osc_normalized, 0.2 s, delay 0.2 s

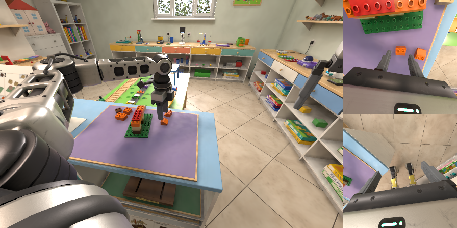R 463 -56 262, 0 0 -100, 0 -100 0, 110. L 445 390 66, -1 1 -100, 93 36 0, 46. Base. Head 40 36. Camera 107 56 407, 62 52 -59, 65 -76 0

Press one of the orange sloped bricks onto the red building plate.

[0.000, 0.000, 0.000, 0.000, 0.000, 0.000, -1.00, 0.000, -0.001, -0.009, 0.007, 0.001, 0.026, 0.17, 0.000, 0.000, 0.000, 0.000, 0.000]
